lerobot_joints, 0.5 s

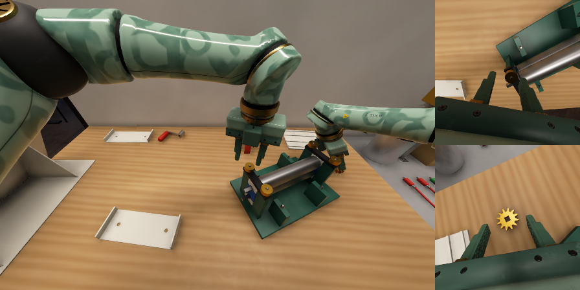R joints 113 45 -118 82 -144 119 97, 561 -432 53, -10 -57 -81, -98 18 0, 66. L joints 128 -1 -100 86 -95 99 -146, 449 -74 179, 0 0 -100, -32 -95 0, 42. Torso joints 227. Base. Head 1 42. Camera 199 0 447, 74 1 -67, 1 -100 0
{"right_j1.pos": 113.2, "right_j2.pos": 44.5, "right_j3.pos": -118.1, "right_j4.pos": 82.3, "right_j5.pos": -144.5, "right_j6.pos": 118.7, "right_j7.pos": 97.2, "right_grip.pos": 60, "left_j1.pos": 128.0, "left_j2.pos": -0.7, "left_j3.pos": -99.8, "left_j4.pos": 86.0, "left_j5.pos": -94.8, "left_j6.pos": 99.0, "left_j7.pos": -146.0, "left_grip.pos": 38, "t1.pos": 227.4, "forward.pos": 0.0, "left.pos": 0.0, "turn_left.pos": 0.0, "pan.pos": 0.7, "tilt.pos": 42.3}

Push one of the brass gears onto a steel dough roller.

{"right_j1.pos": 113.0, "right_j2.pos": 44.4, "right_j3.pos": -118.1, "right_j4.pos": 82.1, "right_j5.pos": -144.5, "right_j6.pos": 118.6, "right_j7.pos": 97.2, "right_grip.pos": 60, "left_j1.pos": 125.8, "left_j2.pos": 9.0, "left_j3.pos": -99.4, "left_j4.pos": 89.7, "left_j5.pos": -101.0, "left_j6.pos": 99.2, "left_j7.pos": -95.7, "left_grip.pos": 38, "t1.pos": 228.2, "forward.pos": 0.0, "left.pos": -0.2, "turn_left.pos": 0.0, "pan.pos": 0.6, "tilt.pos": 42.3}
